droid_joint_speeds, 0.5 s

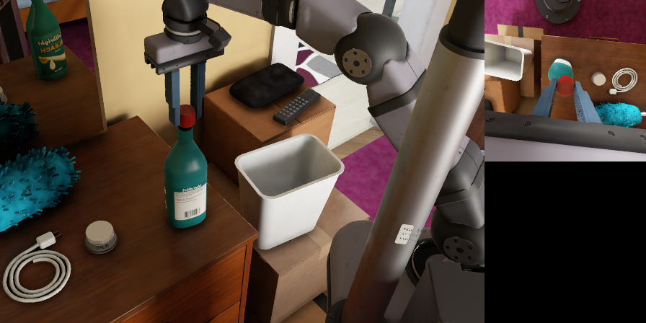R joints -63 37 55 0 87 -159, 296 458 315, 0 1 -100, -66 75 0, 34. Torso joints 836. Camera -471 312 920, 73 3 -68, 10 -99 6

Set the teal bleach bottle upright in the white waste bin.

[0.05, 0.03, -0.06, -0.01, 0.05, -0.24, 1.00, 0.000]
